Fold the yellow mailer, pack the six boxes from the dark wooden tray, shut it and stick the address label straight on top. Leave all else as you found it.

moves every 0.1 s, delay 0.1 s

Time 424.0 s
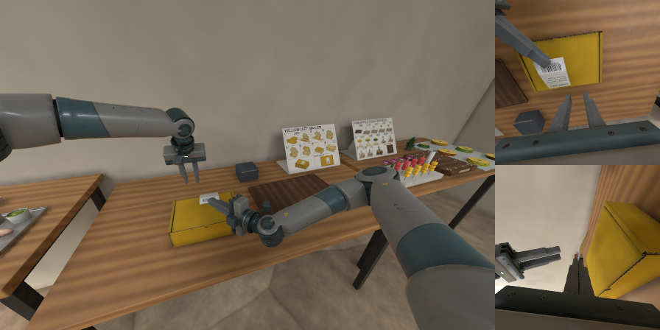C529 R464603373422513562504599485000e595566346 L444590388489594531404499472030e398511301 E484529

hold
hold
R500499499
hold
L499499499
L498498499
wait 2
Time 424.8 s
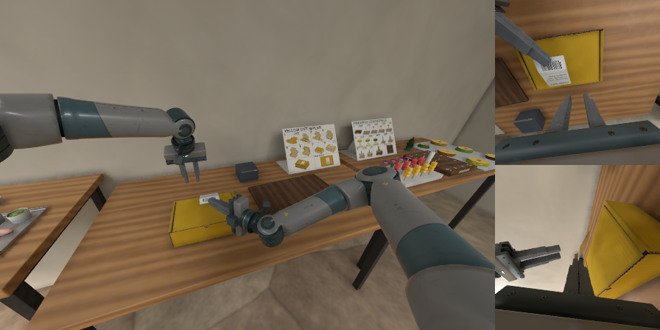C529 R464603373422513562504599485000e595566346 L444590389490594532404499472030e398511301 E484529

hold
R500513499 L512514503
R500525499 L524529507
R501530498500501499500 L534542511
R501526497 L537547512e531529524
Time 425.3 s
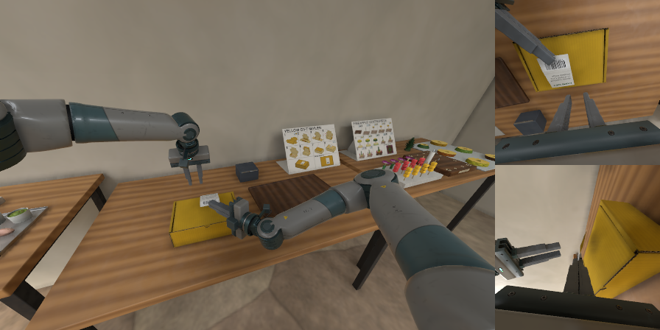C529 R464607373422513562504599485000e595568346 L448595391490594532404499472030e400513304 E484529

R501520495 L530551509e527530521
R501516493 L522552504501501500500e521530518
R500510495 L512545500
L506534499
R499502498 L501524499
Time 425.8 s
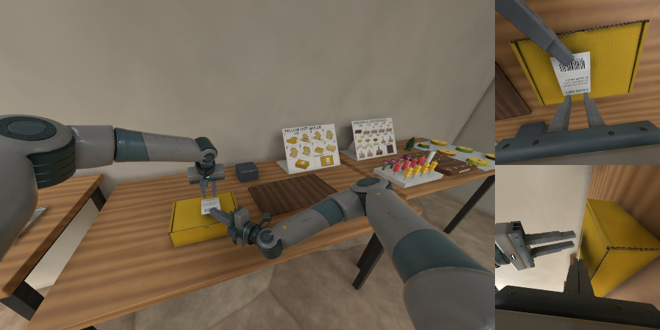C529 R465615371423513562505599485000e594575345 L458616394489594532404499472030e410525312 E484529

L500519498
L500512499
R500499498500500500508
R499498498
R499497499500500500506
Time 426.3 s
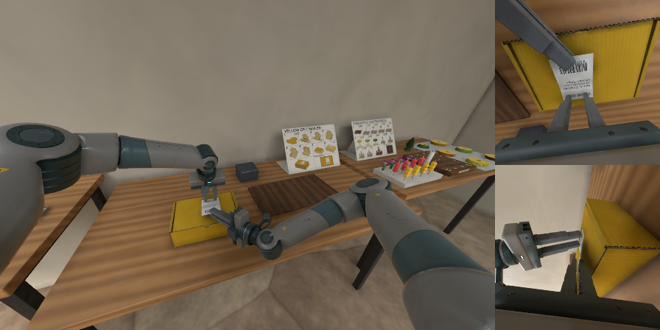C529 R465615371423513562505599485006e594576346 L458619394490594533404499473030e410527313 E484529

R499497501
R500496499
R505496493
R511495485
R515496479
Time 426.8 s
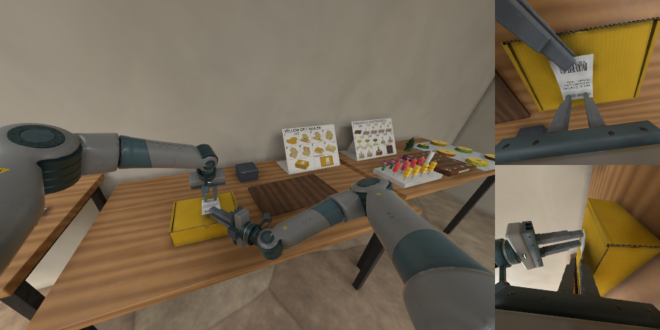C529 R465614371423513562505599485012e594575346 L458619394490594533404499473030e410527313 E484529

R520494478e517498493 L500507497
R532484481e531488488 L502499490
R546473487500500500507e549476480 L504492482
R558466497499500500500e564466470 L507493472
R563465505498500500521 L508497469
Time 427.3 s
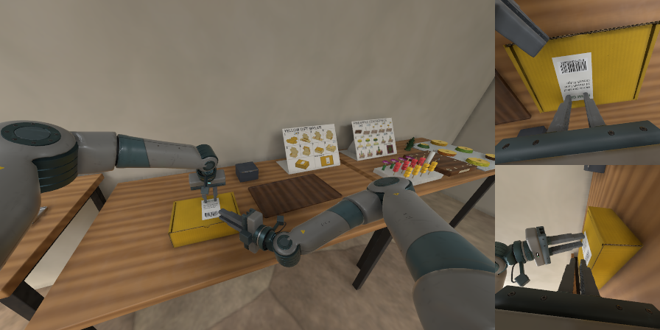C529 R480607363423514562505599485019e609569339 L459618389490594533404499473030e409525311 E484529

R564469517496500499500 L506505475
R563474526494500498513 L502512485
R562477533493500498500 L500512494e501505502
R562478536492500498514 L500507496
R563479537492500498500 L501499489
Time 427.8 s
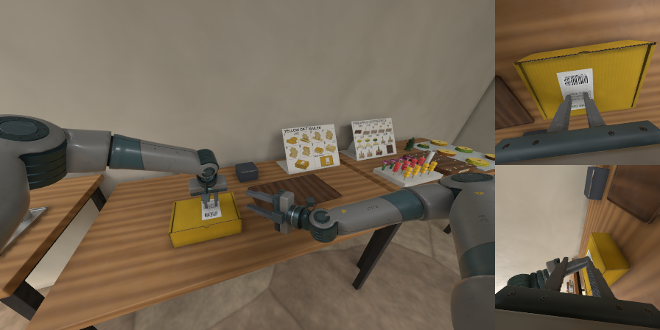C529 R502598372423519561507597478059e631558324 L461619385490594534404500473030e407524311 E484529

R560479535493500498500 L504492481
R543483525495500499500 L506493473
R524489512 L507497472
L505506478
L502513487e502504502
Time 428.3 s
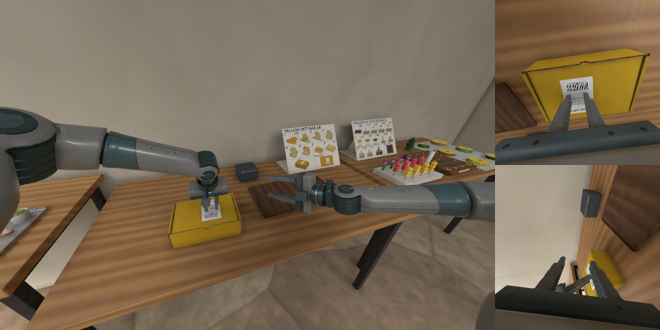C529 R521592383424525559509595471060e645550307 L463618377490594533404499473030e406520309 E484529

L500512494
L500505496
R500499500 L498489496
L494470494498500500506
L480458491e481477483
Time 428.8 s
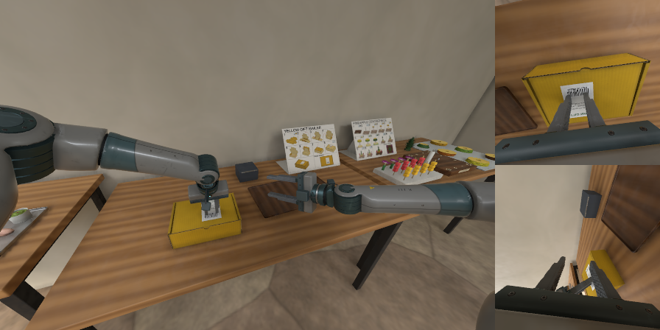C529 R521592383424525560509595471060e645550307 L463618375490594533404499473030e406520309 E484529

L466455485500500499506e468473475
L454462480
L448467478500500500506
L445470478
L445470477500500500506e456486463
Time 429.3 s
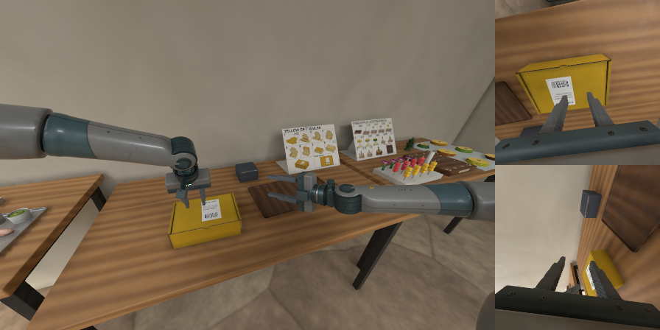C529 R521592383424525560509595471060e645550307 L448603369490594533404500473048e394510299 E484529

L445471476e456488460
L444471476500500500506e459489459
L444471476
L447473478
L462480483
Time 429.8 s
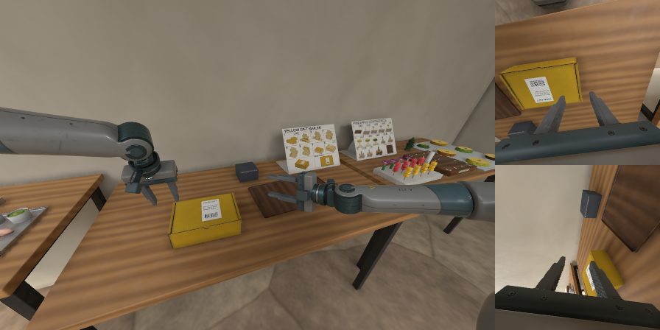C529 R521592383424525560509595471060e646550307 L427591360490594534404500473060e376505282 E484529

L478488490
hold
hold
hold
hold
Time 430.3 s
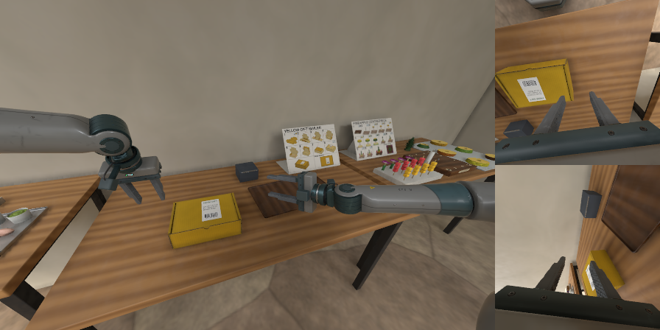C529 R521592383424525560509595471060e645550307 L419588357490594533404500473060e369505275 E484529

hold
hold
hold
hold
hold
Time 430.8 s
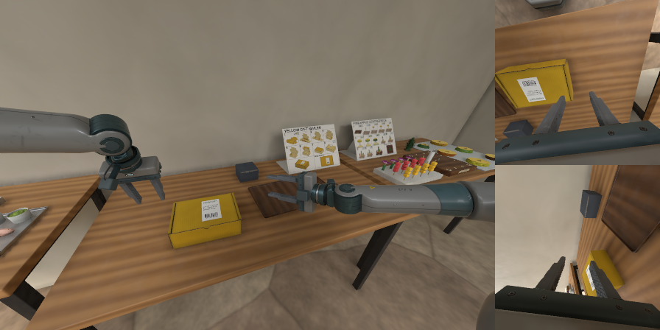C529 R521592383424525560509595471060e646550307 L419588357490594533404500473060e369505275 E484529

hold
hold
hold
hold
hold
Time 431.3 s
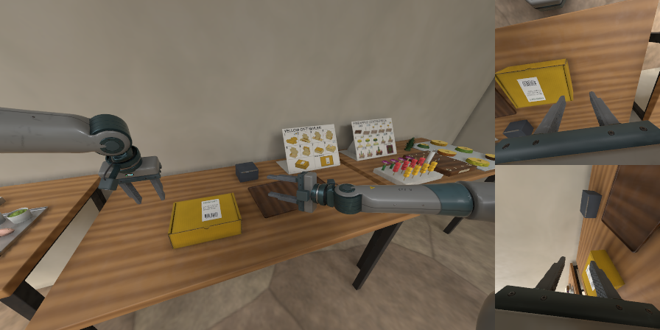C529 R521592383424525560509595471060e646550307 L419588357490594533404500473060e369505275 E484529

done
